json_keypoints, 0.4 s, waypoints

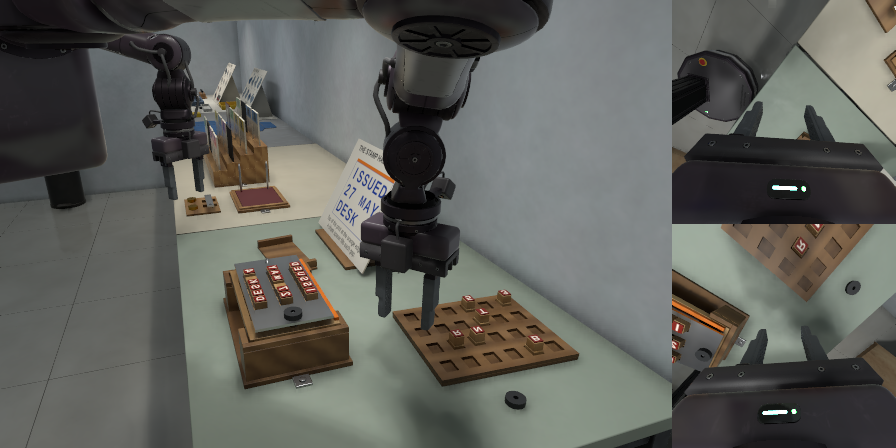R 384 -323 872, 0 0 -100, 26 -97 0, 48. L 413 318 892, 0 0 -100, 98 18 0, 60. Base. Camera -52 -665 1203, 63 69 -36, 73 -68 -1
{"right": {"points": [383.8, -323.8, 992.4, 375.2, -290.2, 872.5, 392.7, -356.3, 872.2]}, "left": {"points": [413.1, 318.7, 1012.1, 452.5, 325.4, 892.1, 373.7, 311.1, 892.1]}, "base": [0.0, 0.0, 0.000]}

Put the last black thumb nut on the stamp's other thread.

{"right": {"points": [452.9, -445.5, 951.3, 443.0, -413.5, 831.2, 464.5, -478.4, 831.5]}, "left": {"points": [413.2, 318.0, 1012.0, 452.6, 324.8, 892.0, 373.8, 310.6, 892.0]}, "base": [0.1, 0.0, 0.000]}
